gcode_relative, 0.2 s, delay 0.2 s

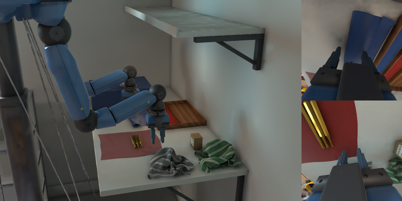R 469 -177 47, 0 0 -100, 100 -8 0, 32. L 444 214 39, 0 0 -100, 100 -7 0, 66. Base. Camera 71 -1374 709, 28 90 -35, 95 -30 -1

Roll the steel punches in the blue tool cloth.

T2 G91 G1 X1.3 Y-0.7 Z-3.3 A0.0 B0.0 C0.0 S62.4
